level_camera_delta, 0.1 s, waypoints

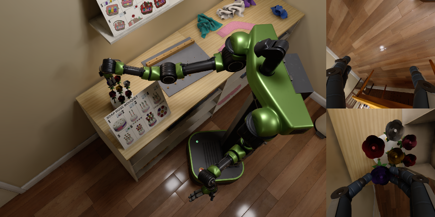R -337 1294 874, 2 100 -3, 63 -4 -77, 36, tips 0 -27 145, 12 27 146, -12 26 146. L 249 1563 190, -30 88 -37, 94 33 2, 126, tips 0 75 145, 12 -74 147, -12 -74 147. Base. Camera 2367, 1 88 47, 100 -1 0

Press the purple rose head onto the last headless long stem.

R500507500500501500486t500522493i500482495m500482494 L500500500500500500500 B500500500
